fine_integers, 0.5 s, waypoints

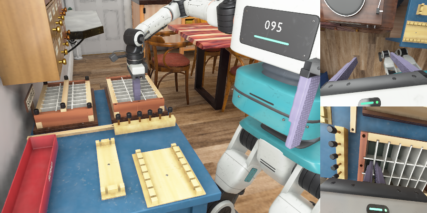R 304 -459 794, 0 0 -100, -22 -97 0, 7. L 330 290 1029, 0 0 -100, 0 -100 0, 128. Base. Camera 676 406 1263, -43 -77 -47, -87 49 0
30363,-45857,79442,31210,-3549,-52,678,33007,29005,102910,31414,3,0,12800,0,0,0

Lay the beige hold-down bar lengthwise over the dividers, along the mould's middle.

30496,-45812,81537,31225,-3408,-53,1816,33021,28985,102916,31416,2,-2,12800,-5,1,0
